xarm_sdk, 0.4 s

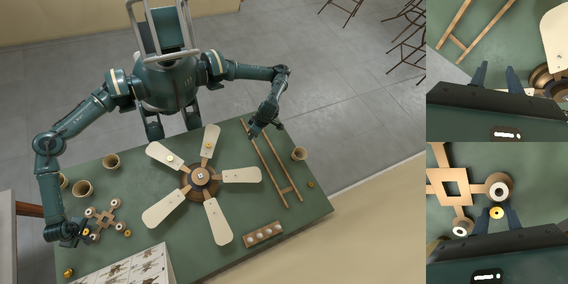R 499 -543 13, 0 0 -100, 85 -53 0, 34. L 375 303 196, 0 0 -100, 57 -82 0, 40. Base. Camera 681 -127 1024, -36 25 -90, 37 92 11
right.set_servo_cartesian([499.0, -542.6, 13.3, 180.0, 0.0, 57.9])
right.set_gripper_position(263)
left.set_servo_cartesian([375.1, 303.2, 195.5, -179.9, -0.3, 34.8])
left.set_gripper_position(310)
base.move(0.0, 0.0, 0.0)

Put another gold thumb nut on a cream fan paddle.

right.set_servo_cartesian([499.5, -542.4, 13.1, 179.9, 0.0, 57.9])
right.set_gripper_position(1)
left.set_servo_cartesian([375.0, 303.2, 195.6, -179.9, -0.3, 34.8])
base.move(-0.1, 0.1, 0.0)
